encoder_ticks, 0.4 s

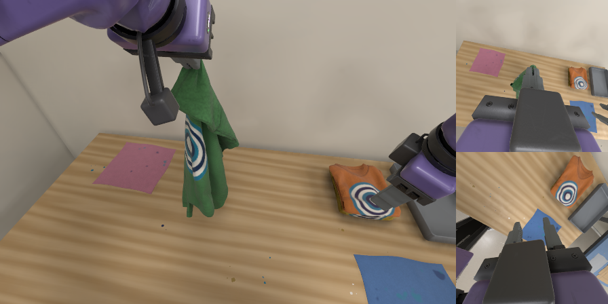R joints 103 67 115 127 -23 -139 66, 392 -238 371, 26 0 -97, 73 -65 20, 45. L joints 138 41 99 112 -51 -119 110, 448 111 561, 79 0 -61, 0 -100 0, 2. Torso joints 742. Base. Head 8 44. Camera 132 11 682, 71 10 -69, 14 -99 0
3220,2813,3352,3498,1784,466,2798,45,3614,2515,3169,3319,1469,697,3303,2,742,0,0,2048,2138,2548

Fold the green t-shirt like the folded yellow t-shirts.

3220,2814,3352,3498,1784,467,2797,45,3614,2514,3170,3319,1469,697,3303,3,742,0,0,2048,2138,2548
